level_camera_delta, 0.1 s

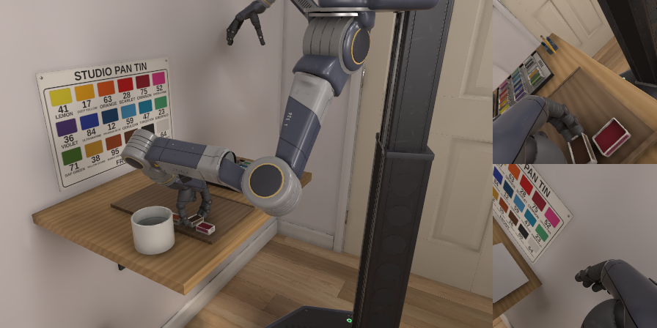R -1 86 1370, 0 100 0, -98 0 18, 96, tips 15 -12 123, 21 106 124, 4 106 125, -13 107 122, -28 104 102. L -130 467 806, 1 100 1, -66 1 -75, 34, tips 15 -22 124, 24 -71 125, 6 -72 125, -10 -40 63, -21 -39 56. Base. Camera 495, 0 37 93, 100 0 0

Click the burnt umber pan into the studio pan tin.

R500500500 L501486501500499500485t502473492i498515497m500513496r500500497l500499499 B500500500
